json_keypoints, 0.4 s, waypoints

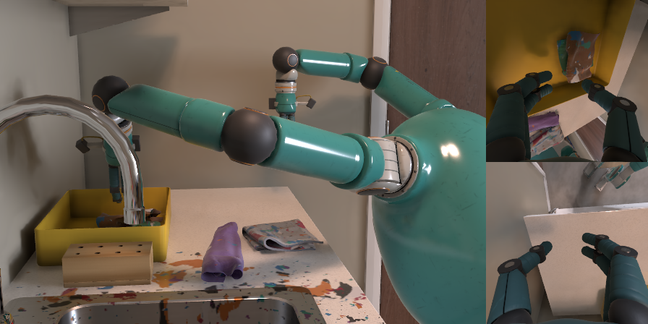R 488 -55 148, 0 0 -100, -68 74 0, 45, tips 0 -32 146, 12 31 146, -12 30 146. L 520 495 128, 34 -38 -86, 58 -64 51, 45, tips 0 32 145, 12 -30 147, -12 -31 147. Base. Camera -451 1310 412, 61 -77 -18, -78 -62 -1
{"right": {"points": [488.4, -55.0, 267.9, 509.9, -79.0, 147.8, 465.7, -31.1, 148.0], "thumb": [0.0, -31.8, 145.6], "index": [11.5, 30.7, 146.4], "middle": [-11.5, 30.4, 146.4]}, "left": {"points": [479.9, 540.7, 231.2, 538.8, 474.4, 144.1, 501.5, 516.1, 111.3], "thumb": [0.0, 31.5, 145.2], "index": [11.5, -30.3, 146.8], "middle": [-11.5, -30.6, 146.6]}, "base": [0.0, 0.0, 0.000]}

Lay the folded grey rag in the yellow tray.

{"right": {"points": [484.1, -45.1, 266.8, 500.0, -73.3, 146.1, 463.0, -14.2, 147.5], "thumb": [0.0, -33.8, 145.6], "index": [11.5, 32.7, 146.4], "middle": [-11.5, 33.4, 146.4]}, "left": {"points": [470.4, 537.1, 236.9, 531.6, 474.7, 147.5, 488.2, 519.0, 114.4], "thumb": [0.0, 34.5, 145.2], "index": [11.5, -33.3, 146.8], "middle": [-11.5, -32.5, 146.6]}}
